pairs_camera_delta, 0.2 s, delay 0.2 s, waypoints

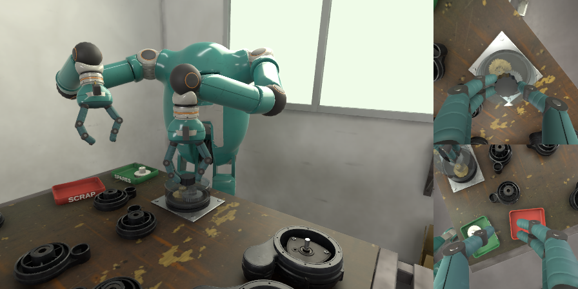R -322 -19 704, 18 98 -1, -83 14 -54, 38, tips 0 -28 146, 12 27 146, -12 27 146. L -75 78 638, -1 96 26, 100 -1 8, 33, tips 0 27 146, 12 -23 147, -12 -23 147. Base. Camera 325, 1 -96 -27

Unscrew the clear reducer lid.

R: position x=+0 y=+0 z=+0 grip=+1 thumb thumb_x=+0 thumb_y=+0 thumb_z=+0 index index_x=+0 index_y=+1 index_z=+0 middle middle_x=+0 middle_y=+1 middle_z=+0 | L: position x=+0 y=+0 z=+0 rotation rx=-0.2 ry=+19.7 rz=+5.5 grip=+8 thumb thumb_x=+0 thumb_y=+4 thumb_z=+0 index index_x=+0 index_y=-6 index_z=+0 middle middle_x=+0 middle_y=-6 middle_z=+0 | base forward=-1 left=+0 turn_left=+0.0
